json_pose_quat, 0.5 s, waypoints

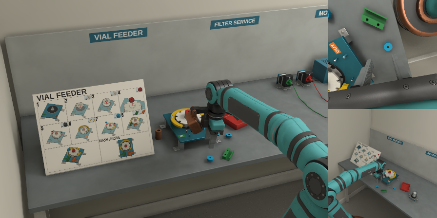R 403 -182 88, 10 0 -100, -74 67 -7, 44. Camera -206 934 1012, 51 -68 -53, -79 -61 2
{"arm": {"position": [0.403, -0.182, 0.088], "rotation": [0.044, -0.403, 0.914, -0.020], "gripper": 0.044}}

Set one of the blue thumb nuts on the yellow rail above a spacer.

{"arm": {"position": [0.390, -0.176, 0.019], "rotation": [-0.002, -0.423, 0.906, 0.002]}}
